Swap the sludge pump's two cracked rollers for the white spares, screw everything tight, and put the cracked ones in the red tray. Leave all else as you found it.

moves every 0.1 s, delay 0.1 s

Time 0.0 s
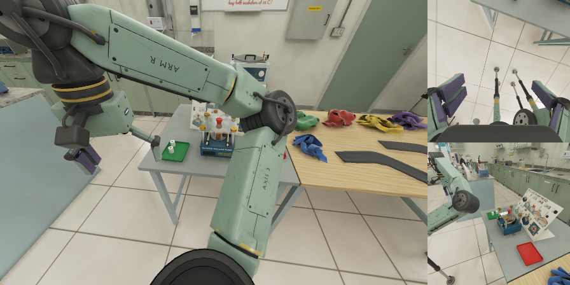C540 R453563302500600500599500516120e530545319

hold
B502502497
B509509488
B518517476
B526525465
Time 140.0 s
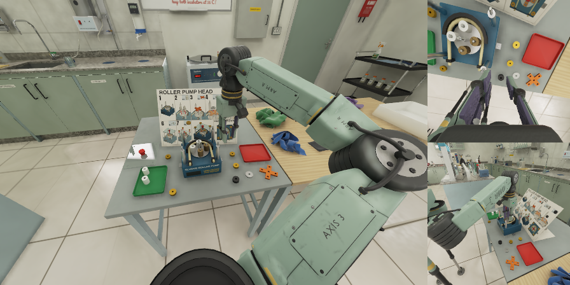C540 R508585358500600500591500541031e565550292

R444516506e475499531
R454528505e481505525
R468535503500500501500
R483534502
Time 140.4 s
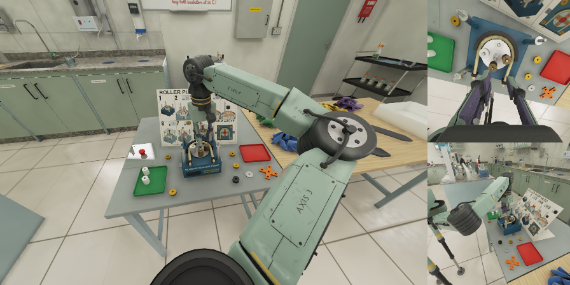C540 R490594360501600500590499543031e558550302

R493529501
R499523501
R501518500500500501484
R501511500
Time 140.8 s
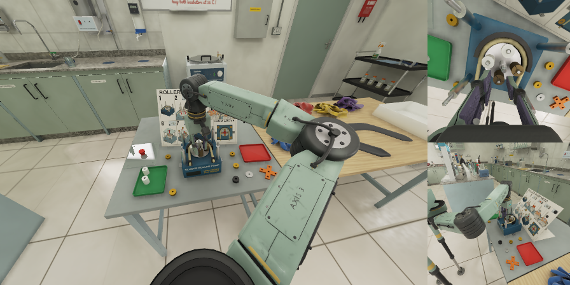C540 R487606360500600500590500543031e557556305

hold
hold
R500500500
hold
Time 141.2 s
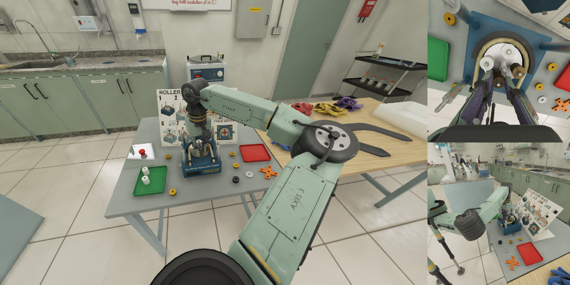C540 R487607360500600500590501543022e558557305

R500500500500500500492
hold
hold
R500491500
R500482500
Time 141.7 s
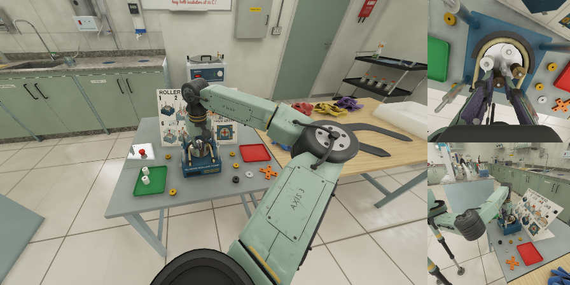C540 R487607360499600500590501543021e558556305

R500475500
R501475501
R506479502500502499500
R514484504500506499500
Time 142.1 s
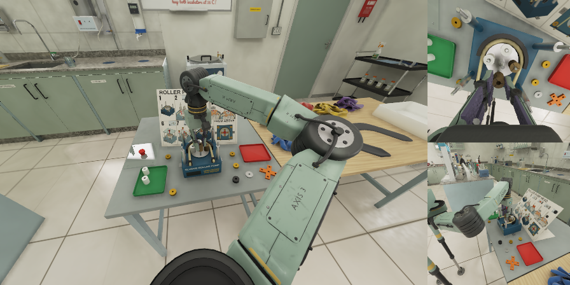C540 R487597361499600500590501543021e556552304

R529487509500513500500
R543491514500520500500
R551494516500527500500e514494481
R555496517500531500500e513493480
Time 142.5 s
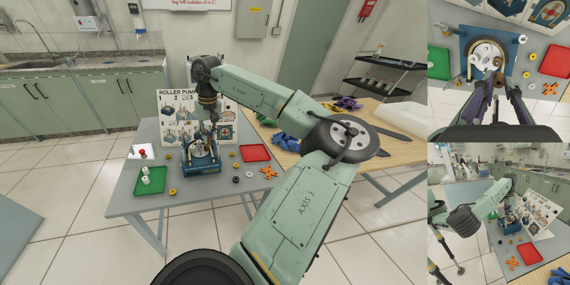C540 R501592365500600500598500521021e561550298

R557499518500531499500
R556502518500529499500
R555506518501526499500
R556510517501521499500
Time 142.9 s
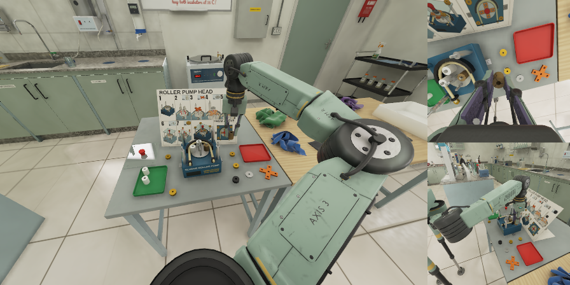C540 R526592372499600499597500476021e565550292

R555516517500512500500
R554522517500505500500
R548529516
R543536514
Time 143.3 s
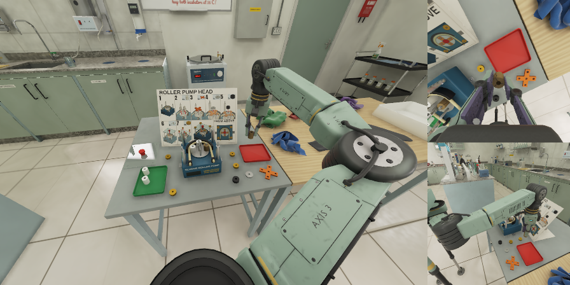C540 R549599379499600499592501461021e568556292

R534544511
R524548508
R512542505
R505533502
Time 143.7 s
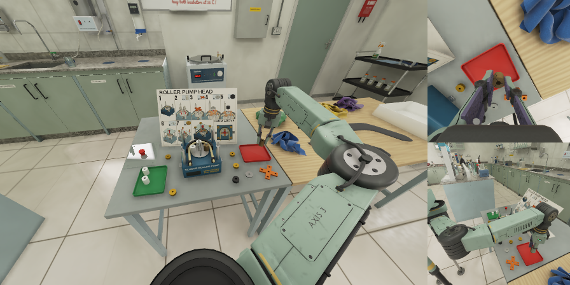C540 R562615382499600499592501461021e570564293

R501524501
R499516500
R499508500
R500502500
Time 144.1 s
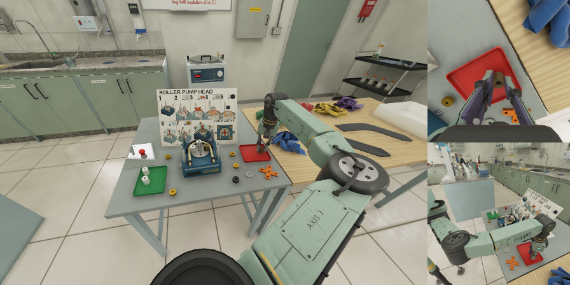C540 R563627383500600500592500461021e571570293

hold
hold
R500501500500500500510
R500501500500500500509
hold
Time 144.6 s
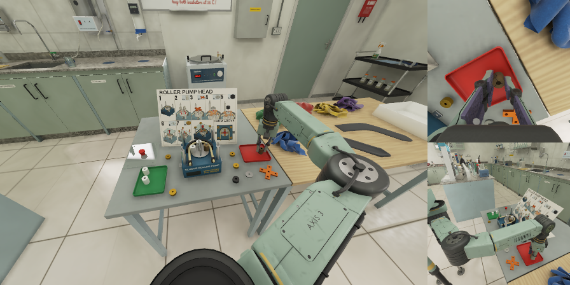C540 R563627383499600500592500461023e572570293

hold
hold
hold
R499494500500500500508
R499485500
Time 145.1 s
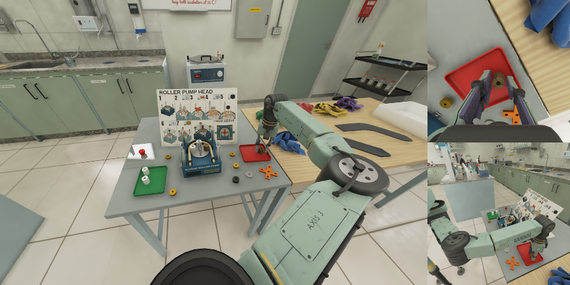C540 R563627383500600500592500461030e571570293

R492480499500503499500
R479481496500508499493
R463481492500514500500
R451478489500521500500e495479498
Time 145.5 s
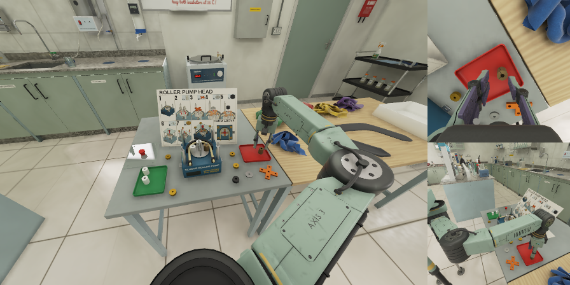C540 R557619382500600500589500454035e570564293

R444477488500528500500
R441478487500533501500
R442480487500536501500
R442481487499537501500e486483509
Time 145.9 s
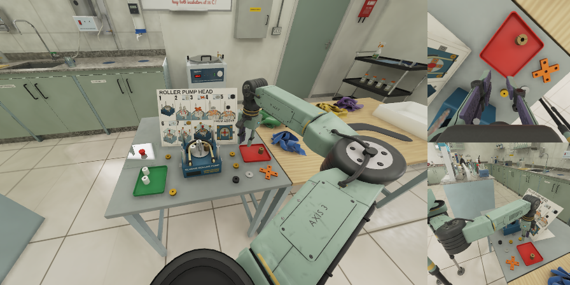C540 R533610377501600501561500421031e566554294

R441481488499537501500e485490514
R441483488500535501500e483490515
R444486488500531500500e483497518
R449490488500526500500e483499518
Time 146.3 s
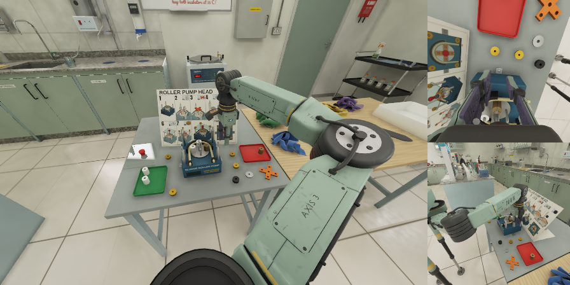C540 R508602372500600501514500401031e559550300

R461498492500519501500e486498513
R476507495500511501500
R489514498499505501500
R497517500
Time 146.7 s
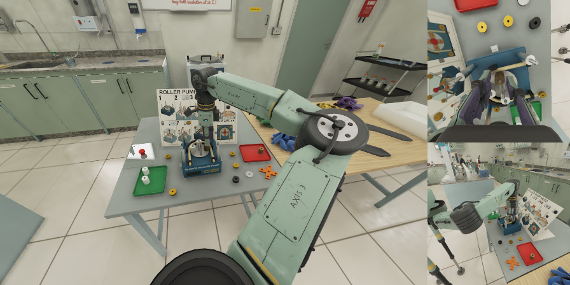C540 R493602369500600500490500401031e555550304

R500514500500501500484
R500507500
R500502500
hold
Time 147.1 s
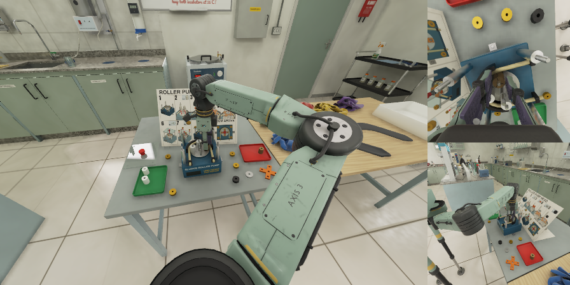C540 R493607369500600500488500401023e556551305

hold
hold
R500500500500500500492
hold
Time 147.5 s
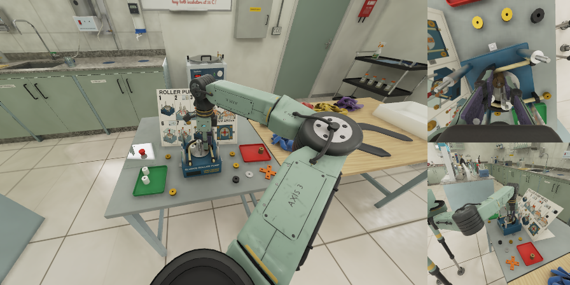C540 R493607369500600500488500401022e556551305

hold
R500492500
R500482500
R500476500
R501476500
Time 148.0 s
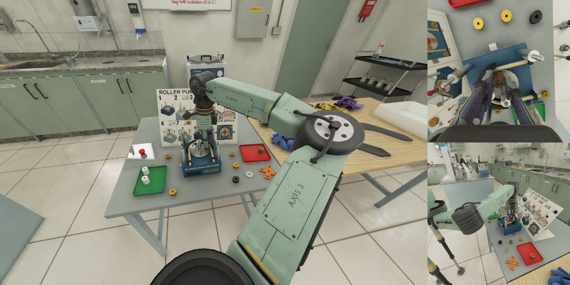C540 R493602369500600500488500401022e555549304

R505480501
R512488503
R525497507
R538505510
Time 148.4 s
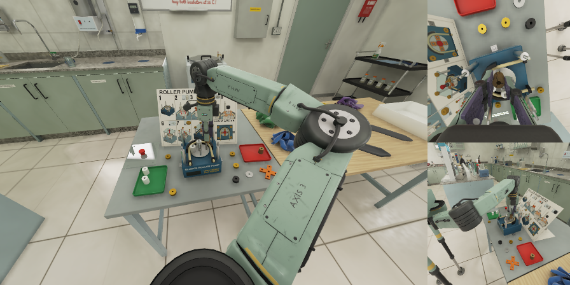C540 R497595370500600500489500401022e556547302

R548511512
R552515512
R554517513
R554520513
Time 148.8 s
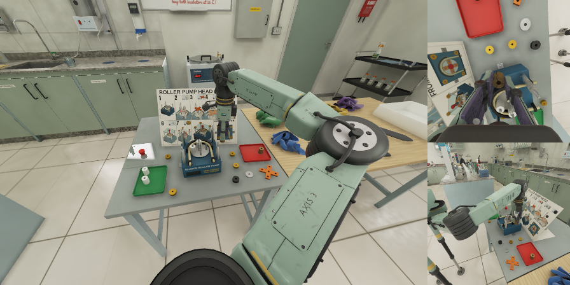C540 R517600374500600500488500401022e563553297

R552524513
R549528512
R544532510
R536535509
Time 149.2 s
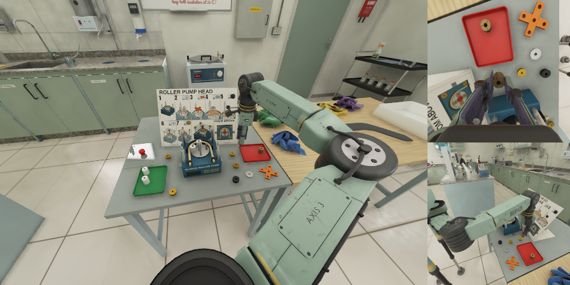C540 R539611379500600500488500401022e568561294

R523533506
R511528503
R504521501
R501515500
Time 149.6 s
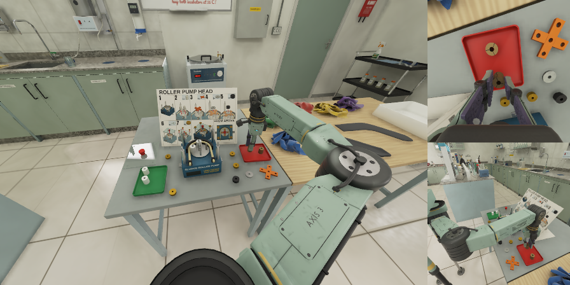C540 R548624381500600500489500401022e570567294

R500507500
hold
R499501500
hold
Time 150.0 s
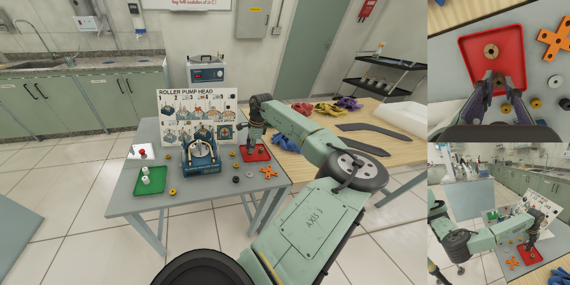C540 R548627382501600500488500401022e571568294

R500501500500500501510
R500501500500500501509
hold
hold
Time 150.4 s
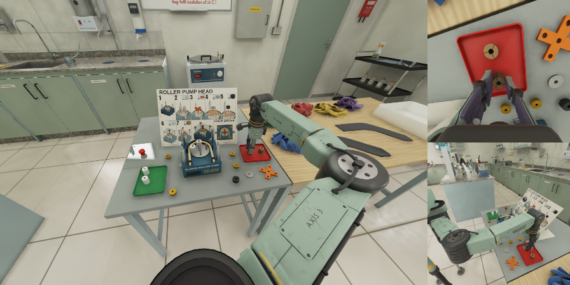C540 R548627381500600500488500401031e571568294

R500498500500500500507
R500491500
R498483500
R487480497
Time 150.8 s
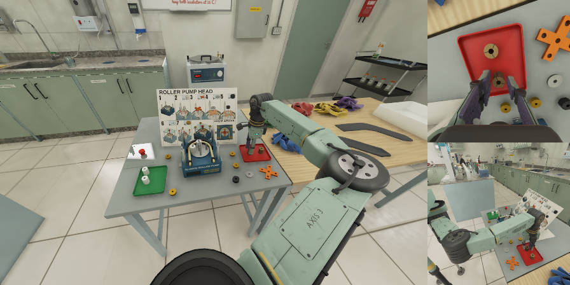C540 R548624381500600500488500401038e570566294

R475479494
R461478490
R453476488
R447475486
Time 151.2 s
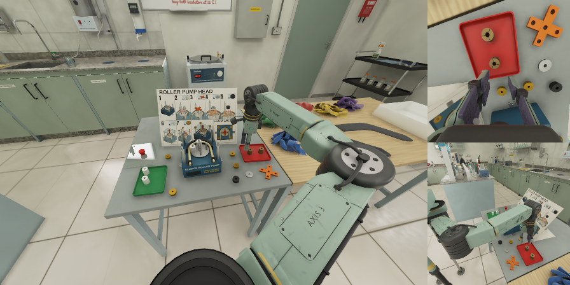C540 R536615379500600501488501401038e568560295

R445476486
R445477486
R446479486
R446480486499501500500
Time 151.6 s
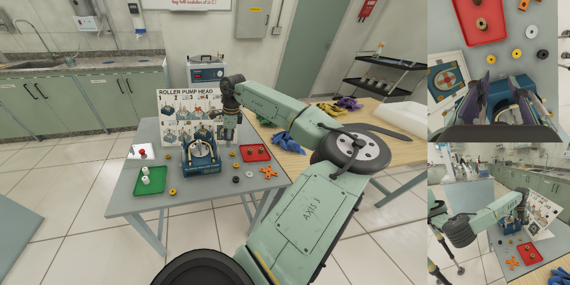C540 R512605373500600501488501401038e562553299

R446481486499502500500
R444482486500502501500
R444484486500503501500e477498521
R442486485500503501500e473499523
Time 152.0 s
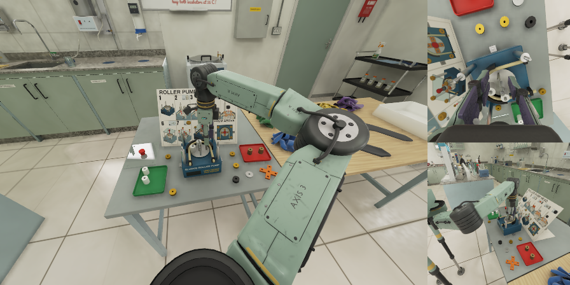C540 R492598368500600500486500401038e554548304

R444489486500503500500
R442490485500503500500
R442493485500503501500e464502524
R441498485500503501500e462508525
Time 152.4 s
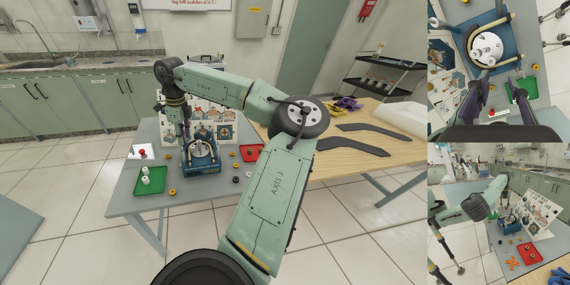C540 R463592361501600500481500402038e537547316

R443504486500503501500
R443511486500503500500
R446519487500502500500
R455532489500502501500
